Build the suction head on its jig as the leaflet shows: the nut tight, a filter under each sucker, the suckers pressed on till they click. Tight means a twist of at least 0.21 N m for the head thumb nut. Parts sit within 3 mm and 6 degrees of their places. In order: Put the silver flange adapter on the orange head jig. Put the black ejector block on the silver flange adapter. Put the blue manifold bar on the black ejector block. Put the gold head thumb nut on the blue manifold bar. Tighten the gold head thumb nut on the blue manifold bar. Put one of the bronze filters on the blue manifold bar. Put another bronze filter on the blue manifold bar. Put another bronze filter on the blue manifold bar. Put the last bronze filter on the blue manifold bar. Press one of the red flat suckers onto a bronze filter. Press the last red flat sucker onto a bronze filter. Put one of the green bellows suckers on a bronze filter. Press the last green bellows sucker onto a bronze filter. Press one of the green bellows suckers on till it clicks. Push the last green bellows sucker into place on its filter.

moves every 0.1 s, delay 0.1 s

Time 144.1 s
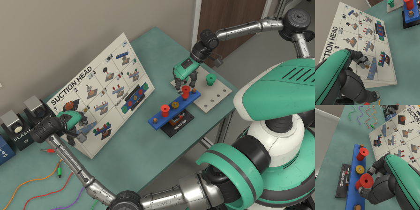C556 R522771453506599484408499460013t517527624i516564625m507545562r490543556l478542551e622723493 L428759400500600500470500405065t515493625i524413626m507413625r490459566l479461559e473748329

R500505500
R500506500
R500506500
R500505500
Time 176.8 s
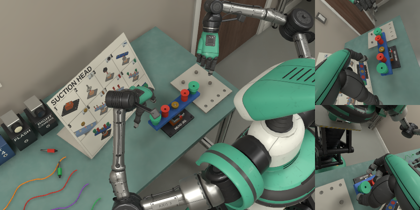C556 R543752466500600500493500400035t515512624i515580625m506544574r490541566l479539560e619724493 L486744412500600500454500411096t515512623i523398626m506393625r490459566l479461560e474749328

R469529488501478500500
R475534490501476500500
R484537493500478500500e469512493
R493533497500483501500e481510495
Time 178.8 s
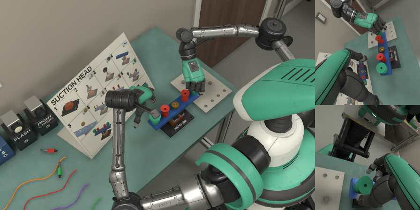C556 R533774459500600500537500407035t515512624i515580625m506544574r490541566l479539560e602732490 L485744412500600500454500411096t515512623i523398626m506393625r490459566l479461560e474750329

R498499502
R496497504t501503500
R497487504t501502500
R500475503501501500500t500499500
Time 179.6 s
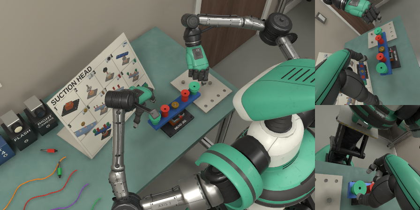C556 R538756463500600501524501403034t515513624i515580625m506544574r490541566l479539560e609724492 L485744412500600500454500411096t515512623i523398626m506393625r490459566l479461560e474749328

R520472506500512500500
R513480504500507499500
R506489502499503499500
hold
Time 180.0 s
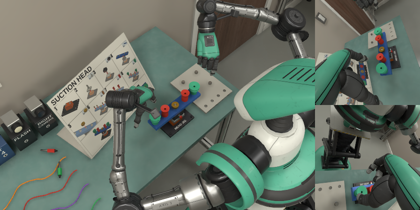C556 R544747465500600500512500401034t515513624i515580625m506544574r490541566l479539560e616722492 L485744412500600500454500411096t515512623i523398626m506393625r490459566l479461560e474750328

hold
hold
hold
hold
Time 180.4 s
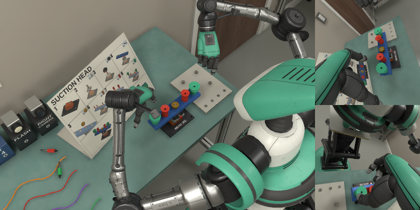C556 R544747465500600500512500401034t515513624i515580625m506544574r490541566l479539560e616722492 L485744412500600500454500411096t515512623i523398626m506393625r490459566l479461560e474750328

hold
hold
hold
hold
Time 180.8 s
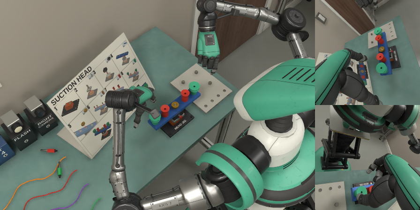C556 R544747465500600500512500401034t515513624i515580625m506544574r490541566l479539560e616722492 L485744412500600500454500411096t515512623i523398626m506393625r490459566l479461560e474750328

done
